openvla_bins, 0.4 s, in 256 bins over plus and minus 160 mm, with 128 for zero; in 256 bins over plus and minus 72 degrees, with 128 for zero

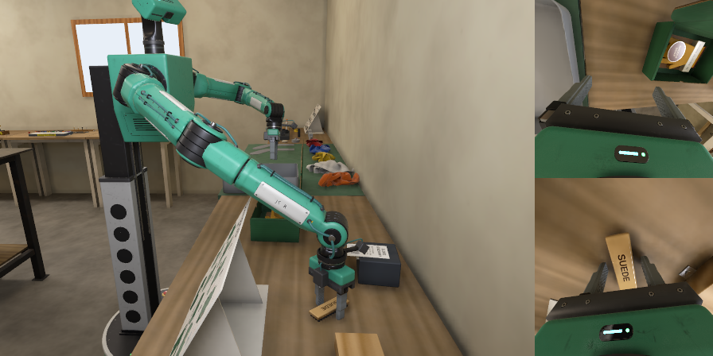R 155 320 887, 2 96 28, 58 22 -79, 60. L 29 -95 1612, -1 100 3, -11 3 -99, 110. Base. Camera 569, -2 -96 -28

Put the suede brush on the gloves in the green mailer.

128 128 128 128 127 128 1 128 128 128 128 128 128 255 128 128 128
